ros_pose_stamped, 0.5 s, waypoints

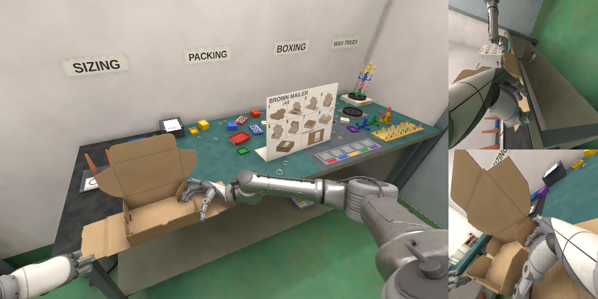R 616 -93 854, -15 96 -25, 99 14 -9, 104, tips 6 -39 114, 24 143 111, 7 86 135, -7 84 131. L 518 248 848, 59 -4 -81, -4 100 -8, 35, tips 14 -25 134, 26 -77 136, 7 -76 135, -11 -44 72. Base. Head -23 37. Camera 130 -34 1447, 74 -31 -60, -39 -92 0
right_pose: {position: {x: 0.6163, y: -0.0925, z: 0.8539}, orientation: {x: -0.540, y: -0.578, z: -0.374, w: 0.484}}
right_gripper: {position: 0.1037}
right_thumb: {thumb_x: 0.0057, thumb_y: -0.0395, thumb_z: 0.1144}
right_index: {index_x: 0.0245, index_y: 0.1435, index_z: 0.1112}
right_middle: {middle_x: 0.0068, middle_y: 0.0862, middle_z: 0.1352}
right_ring: {ring_x: -0.0067, ring_y: 0.0838, ring_z: 0.1307}
left_pose: {position: {x: 0.5183, y: 0.2478, z: 0.8483}, orientation: {x: -0.032, y: 0.951, z: -0.029, w: 0.307}}
left_gripper: {position: 0.0354}
left_thumb: {thumb_x: 0.0144, thumb_y: -0.0250, thumb_z: 0.1342}
left_index: {index_x: 0.0256, index_y: -0.0768, index_z: 0.1359}
left_middle: {middle_x: 0.0066, middle_y: -0.0762, middle_z: 0.1354}
left_ring: {ring_x: -0.0108, ring_y: -0.0435, ring_z: 0.0715}
base: {forward: 0.0000, left: 0.0000, turn_left: 0.000}
head: {pan: -0.396, tilt: 0.645}

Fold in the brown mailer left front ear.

right_pose: {position: {x: 0.6162, y: -0.0912, z: 0.8436}, orientation: {x: -0.546, y: -0.572, z: -0.366, w: 0.492}}
right_thumb: {thumb_x: 0.0057, thumb_y: -0.0392, thumb_z: 0.1149}
right_index: {index_x: 0.0245, index_y: 0.1419, index_z: 0.1116}
right_middle: {middle_x: 0.0053, middle_y: 0.0864, middle_z: 0.1356}
right_ring: {ring_x: -0.0139, ring_y: 0.0979, ring_z: 0.1323}
left_pose: {position: {x: 0.5029, y: 0.2565, z: 0.8361}, orientation: {x: -0.018, y: 0.881, z: -0.012, w: 0.472}}
left_gripper: {position: 0.0291}
left_thumb: {thumb_x: 0.0146, thumb_y: -0.0274, thumb_z: 0.1341}
left_index: {index_x: 0.0256, index_y: -0.0740, index_z: 0.1347}
left_middle: {middle_x: 0.0071, middle_y: -0.0741, middle_z: 0.1354}
left_ring: {ring_x: -0.0108, ring_y: -0.0435, ring_z: 0.0712}
